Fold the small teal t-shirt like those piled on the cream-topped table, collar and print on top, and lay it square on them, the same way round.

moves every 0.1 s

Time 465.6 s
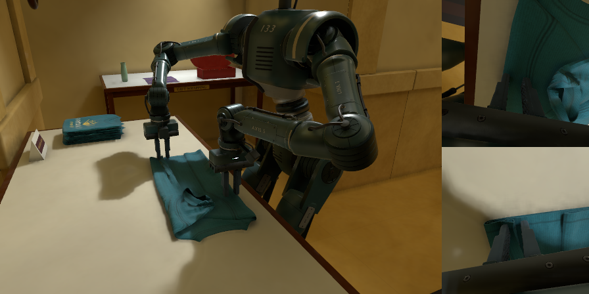C522 R443612507500600500592500538019e441531578 L502611440499600500408500461020e555552386

R491500497
R492500498
R494500498
R495500499
R496500499
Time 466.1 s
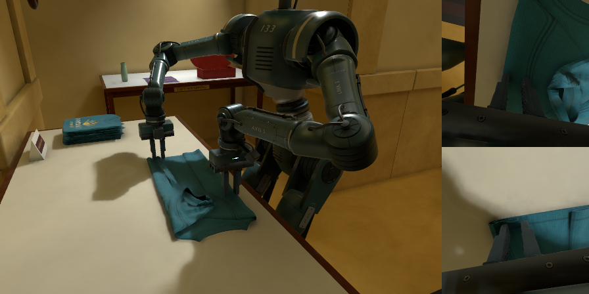C522 R440612506500600500592500538019e441531577 L502611440499600500408500461020e555552386

hold
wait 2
L500499500
R500499500 L500496500
R500498500 L500493500500499500500
R500496500 L500491499500498500500
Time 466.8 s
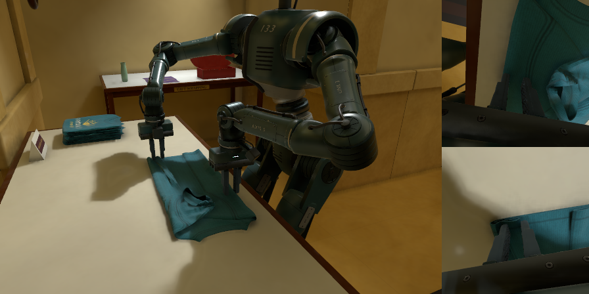C522 R440612506500600500592500538019e441531577 L502609440499600500408500461020e555552386

R500495500 L498489499500497500500
R500494500 L497489500500496500500
L499493500
hold
hold
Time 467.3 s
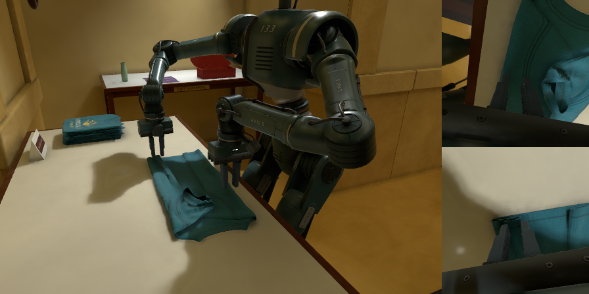C522 R440610506500600500592500538019e441530577 L501605439499600500410500457020e554551386

L499500500
hold
hold
hold
L499500500
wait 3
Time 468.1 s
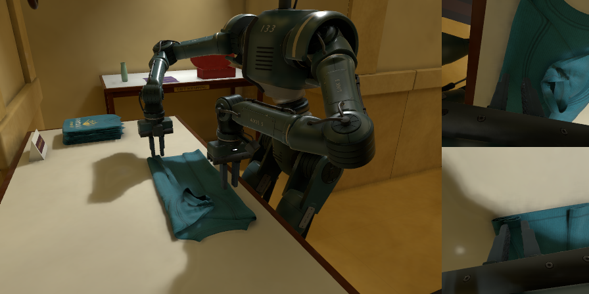C522 R440610506500600500592500538019e441530577 L501605439499600500410500457020e554551386

R500496500 L497497500500497500540
R500493500 L494494499500494500540
R500492500 L489493498500492499540
R500492500 L486495498500492499540
R499492500 L483496498500491500540
